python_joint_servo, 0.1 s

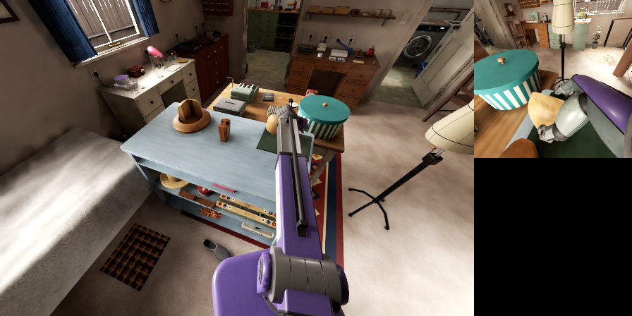R joints 20 90 201 -42 -64 124, 772 -379 123, 61 -23 -76, -47 -88 -10, 63, tips 15 8 123, 21 86 123, 4 86 123, -13 87 120, -28 88 105. Torso joints 626. Base. Head -12 49. Camera 33 154 754, 65 -13 -75, -20 -98 0
arm.servo_j([0.342, 1.573, 0.201, -0.734, -1.124, 2.166])
arm.gripper.move(0.063)
arm.move_thumb(0.015, 0.008, 0.123)
arm.move_index(0.021, 0.086, 0.123)
arm.move_middle(0.004, 0.086, 0.123)
arm.move_ring(-0.013, 0.087, 0.120)
arm.move_little(-0.028, 0.088, 0.105)
torso.move(0.626)
base.move(0.000, 0.000, 0.000)
head.move(-0.201, 0.849)

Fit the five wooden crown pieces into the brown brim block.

arm.servo_j([0.343, 1.538, 0.210, -0.745, -1.099, 2.190])
arm.move_thumb(0.015, 0.008, 0.122)
arm.move_ring(-0.013, 0.086, 0.120)
arm.move_little(-0.028, 0.087, 0.105)
